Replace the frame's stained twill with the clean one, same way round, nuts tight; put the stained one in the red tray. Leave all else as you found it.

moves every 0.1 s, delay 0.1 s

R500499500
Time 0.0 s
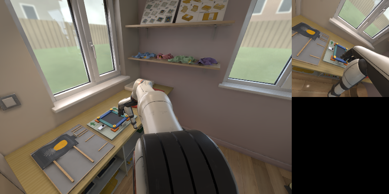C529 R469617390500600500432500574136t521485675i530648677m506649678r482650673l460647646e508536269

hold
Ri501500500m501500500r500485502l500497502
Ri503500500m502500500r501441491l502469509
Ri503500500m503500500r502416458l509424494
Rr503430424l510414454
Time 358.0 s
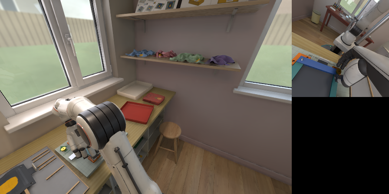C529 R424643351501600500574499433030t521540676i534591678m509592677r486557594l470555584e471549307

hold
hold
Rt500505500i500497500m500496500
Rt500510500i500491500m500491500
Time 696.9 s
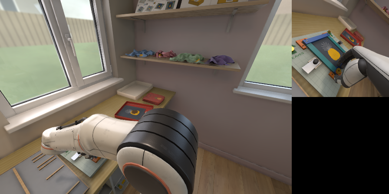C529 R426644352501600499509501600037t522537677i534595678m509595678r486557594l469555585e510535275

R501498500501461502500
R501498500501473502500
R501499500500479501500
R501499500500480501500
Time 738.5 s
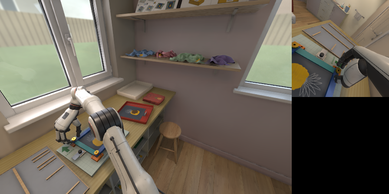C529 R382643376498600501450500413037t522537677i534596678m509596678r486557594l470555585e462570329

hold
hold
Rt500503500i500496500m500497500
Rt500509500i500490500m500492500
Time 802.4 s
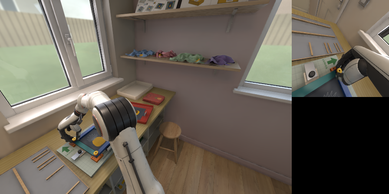C529 R383644376500600500400500495014t518549676i534582677m508586678r486558586l470557578e479547309

R501500500501526500500
R501500500501526500500t509532488r500501496l500501497
R501500500501526500500
R501500500501524500500t512531488r499501497l500501497
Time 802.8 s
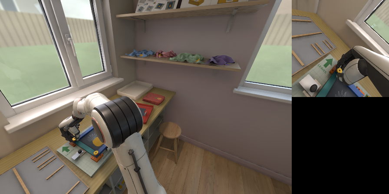C529 R383644376500600499404500529014t515549676i534581677m508587678r486559582l470559575e482543303

R501499500501516500500t512530489i497490496m500481491r499502498
Rt511528490r499502498
Rt512530488i497490496m499478490l500500499
R501499500500500500500r500501499
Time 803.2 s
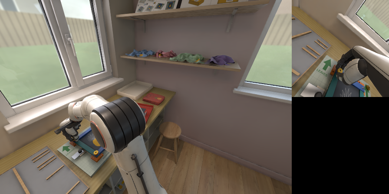C529 R383644376500600500411500546013t517550675i534580677m508588679r486560580l469560572e484542299

Rt512530488
Rt513530488
hold
hold
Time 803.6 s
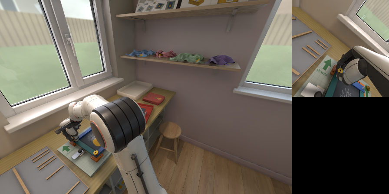C529 R383644376499600500411500546013t518550675i533580677m507588679r486561579l469559572e484542299

Rt509521493i498493498m501484494
R501499499500501499500t502506498i499498499m500495498
R501499499500500499500t500499500i500501500m499500500
R501499499500499500500t500499500i500502500m499501500
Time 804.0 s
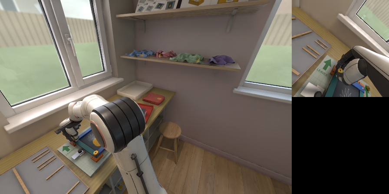C529 R383644376500600500411500545015t517549676i533580677m507589679r486561579l469559572e484542299

Rt500499500i500502500m500502500
R502498500t500498500i500503500m500502500
R501495500t501493500i500509500m501505499r500499502l500499502
R501491500t503488501i501517501m501511499r500498506l501498505
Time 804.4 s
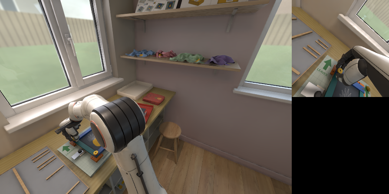C529 R383644376500600500411500545020t517547676i534583677m507592679r486561579l469559572e484542299

R502483502500501500500t503484501i500520501m502515499r500498505l502496506
R504478505500502499500t502485501i500516501m501513500r500498508l501498507
R508476514500505500500t501490500m501506500r500500506
R511480522500507500500t501495500r500500505l500500504
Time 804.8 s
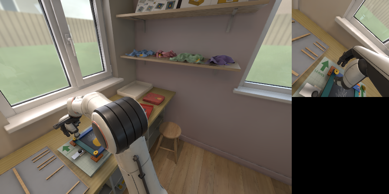C529 R384637378500600500412500547056t520529677i534605678m509607678r486558588l469556580e485541298

R509488516500505500500r500500503
Rr500500503l501500502
R501499499r500499502l501500502
Rr500499502l501500502
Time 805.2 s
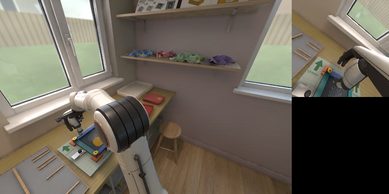C529 R386633383500600499415500552060t521526677i534607678m509608678r486558592l470556583e486541299

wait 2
Rt500499500i499503500m500498499
Rt500490502i497513502m499485492
Rt500476502i494526502m498465471
Rt501466499i491534498m499458443
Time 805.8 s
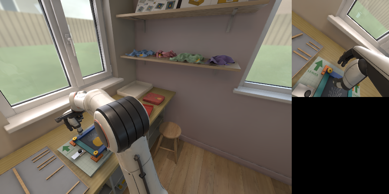C529 R386633383500600500415500552066t521520678i532616680m508597673r486557594l470556584e486541299

Rt501471497i492523497m501472446
Rt500481496i494515496m501493466
Rt500492498m501498487
Rm501499492
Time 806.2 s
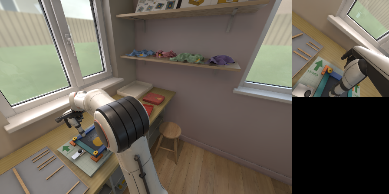C529 R386632383500600500415500552095t522487676i523645677m508562614r486557594l470556584e486541299

Rm501499494
hold
hold
hold
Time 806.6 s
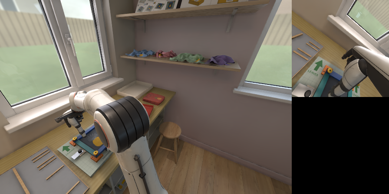C529 R386633383500600500415500552100t522484675i522648676m509562606r486557594l470556584e486541299

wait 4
R503499506498501501500t500505502i500495502
R506499512496502503500t500512502i500487502
R507499515495503504500t500516501i500482501
R507499514495503503500t500512500i500487500
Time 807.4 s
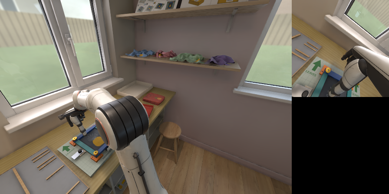C529 R388632386497600496416500554086t522493677i522638679m509562606r486557594l470556584e486542300

R506499514496502503500t500509500i500491500
R506499514496502503500t500511500i500489500
R506500513495502503500t500513500i500488500
R507499513495503504500t500511500i500489500
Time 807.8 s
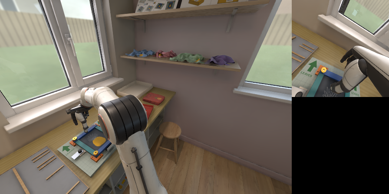C529 R390632393492599488418501557060t522510677i522620678m509562606r486557594l470556584e485544306

R507500514496503504500t500510500i500488491
R507499514496502503500t500509496i500488486
R506500513496502503500t500509489i502489480
R506500513495503504500t501510482i502490487
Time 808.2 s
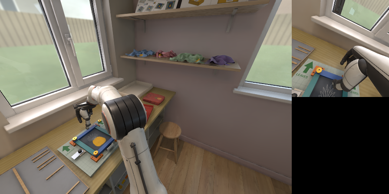C529 R392632398487598482419500559041t522522675i522605667m509562606r486557594l470556584e485545310

R506499513495503504500t500506486i501491493
R507499514496502503500t500504490i500497498
R507500514496502503500t501505494i501497500
R506500514496503504500i500498500
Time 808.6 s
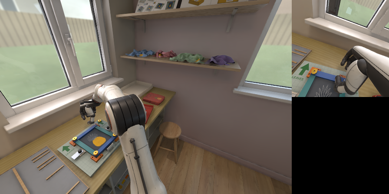C529 R394632405481595475422501563027t523531656i524596656m509562606r486557594l470556584e485548316

R506500513496503504500
R507499513496502504500t501502500
R506500513496502504500t500504500
R506500513496503504500t500503500i500498500
